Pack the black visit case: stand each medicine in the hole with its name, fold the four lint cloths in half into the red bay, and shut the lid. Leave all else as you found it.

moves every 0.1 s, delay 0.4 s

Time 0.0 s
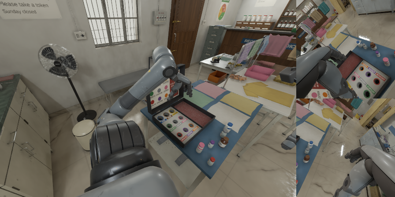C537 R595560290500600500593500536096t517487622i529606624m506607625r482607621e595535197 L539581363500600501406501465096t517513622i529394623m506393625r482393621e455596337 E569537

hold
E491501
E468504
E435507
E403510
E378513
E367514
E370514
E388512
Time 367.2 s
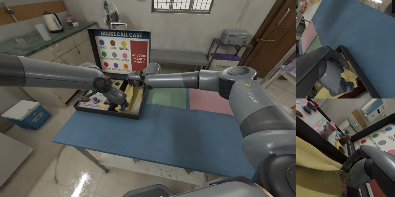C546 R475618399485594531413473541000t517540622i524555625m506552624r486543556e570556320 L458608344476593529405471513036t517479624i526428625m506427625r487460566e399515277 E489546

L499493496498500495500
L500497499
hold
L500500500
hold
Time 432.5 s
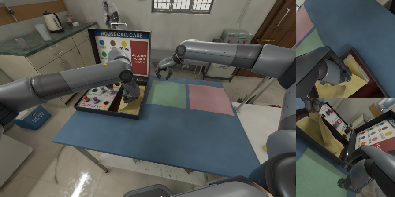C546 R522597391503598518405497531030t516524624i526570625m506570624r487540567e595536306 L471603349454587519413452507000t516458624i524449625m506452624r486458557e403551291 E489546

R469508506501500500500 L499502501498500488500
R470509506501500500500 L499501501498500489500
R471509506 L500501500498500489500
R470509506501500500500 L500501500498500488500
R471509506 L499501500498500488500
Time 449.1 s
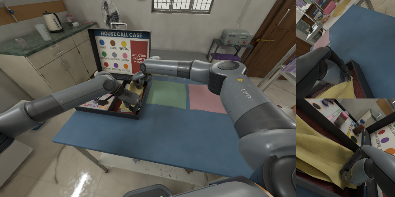C546 R485623399505599509405502530000t515543623i524550625m506551623r486543556e561552322 L479618345502599511400501509000t516458624i524450625m506452624r486458557e394568281 E489546

R501501495
R500501493
R500501493
R500501493e504494500
R500501492
R500501492
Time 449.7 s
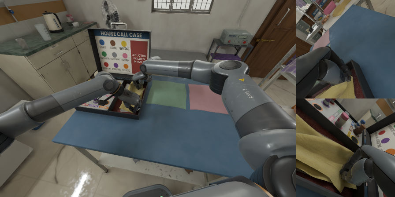C546 R485623397505599510405501531000t515543623i524550625m506552623r486543556e562552322 L479618345502599511400501509000t516458624i524450625m506452624r486458557e394568281 E489546

R500501492
R500501492
R500501493
R500501493
R501501494
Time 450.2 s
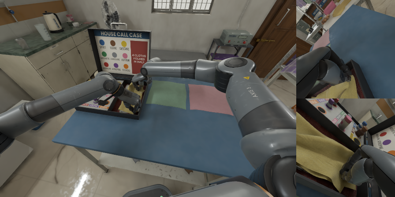C546 R484623394505599510405502531000t515544623i524550625m506552623r486543556e565549322 L479618345502599511400501508000t516458624i524450625m506452624r486458557e394568281 E489546

R500501496
hold
R500501499
hold
hold
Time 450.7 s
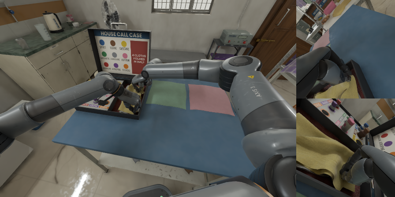C546 R485623390505599510405502531000t515544623i524550625m506552623r486543556e567548321 L479618345502599511400501508000t516458624i524450625m506452624r486458557e394568281 E489546

R500497499
R500491500
R500486501
R501483502501500500500m500495498
R502482503502500501500
R503482504503500501500e505490498
R504483505504500501500i499493497e506489497
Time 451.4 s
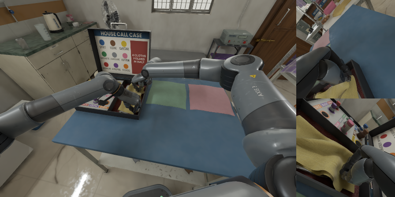C546 R485621390505599510405502531000t515544623i524550625m506552623r486543556e568547321 L479618345502599511400501508000t516458624i524450625m506452624r486458557e394568280 E489546

R504485506504500501500t503513495m500496498e505493498
R503488504t503510496i500494497m500497498e504496498
R502491503501500500500t502502499i500498499m500501500r500501499e501495499
R500496501501500500500t502501499i500499499r500500501e500498500
Rt501501499r500499503e501499499
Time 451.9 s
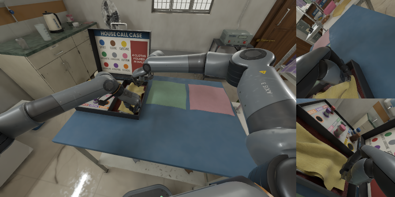C546 R486611392504599515405499531000t515544623i524551625m506552624r486543556e570542320 L479618345502599511400501508000t516458624i524450625m506452624r486458557e394568281 E489546

Rr500498504
hold
R500500500r500499502
R500503498499500500500 L500500502499500500500
R500507496498500500500 L500501503
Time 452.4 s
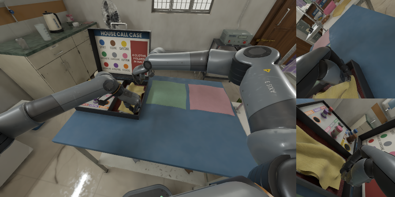C546 R487608393503598517405498531000t515543622i524552625m506553624r487542558e571540319 L479618345502599511400501508000t516458624i524450625m506452624r486458557e394568281 E489546

R500510494498500499500 L501501505499500500500
R500511493497500499500i500499500m500499500 L500501506498500500500
R500512492497500499500 L500502506
R501512493497500499500 L500503506499500500500
R500513494 L500504505
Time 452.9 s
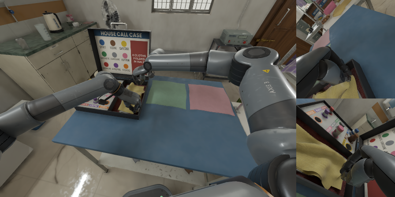C546 R487610392503599515405498531000t515543622i524552625m506553624r487541561e571541319 L479618346502600510400501508000t516458624i524450625m506452624r486458557e394568281 E489546

R500513495498500500500 L501505503
R500514496 L501506501
R500514498 L500506500
R500511500 L499505500
R500507500i500497500 L500503500
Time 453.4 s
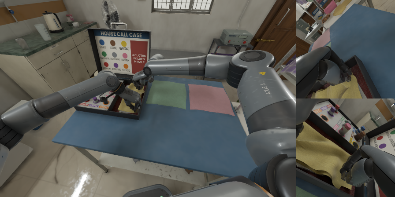C546 R487617388505599511405501531000t515543622i524553625m506553624r487541561e571543320 L480620349501600507400501509000t516458624i524450625m506452624r486458557e397569283 E489546

Rt502508498i499493498m500497499r500500501 L500502500
Rt503513495i499490496m500495497r500501499 Lt503479492i499512495m500508496
Rt503515494i499490496m500494497r500501498 L501502500499500501500t503477491i499513495
Rt503514495 Lm500509495
Rt503514496m500495498r500501497
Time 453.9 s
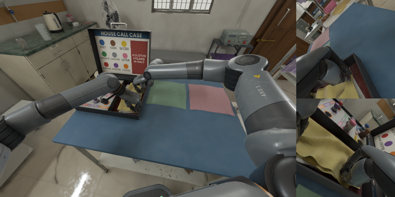C546 R487623388505599510405502531000t515542622i524552625m506552624r487541561e570547320 L480622349502600507400501508000t516458624i524450625m506453624r486458557e398570283 E489546

Rt503514495
R500500502
R501500504
R501501506
R500500507
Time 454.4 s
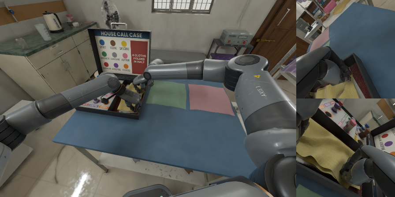C546 R487623388505599510405502531000t515544623i524551625m506552624r487542558e570547320 L480622349501600507400501508000t516459624i524450625m506453624r486458557e398570284 E489546

R500500508
R500501508
R500501508
R500500508e493500502
R500500507
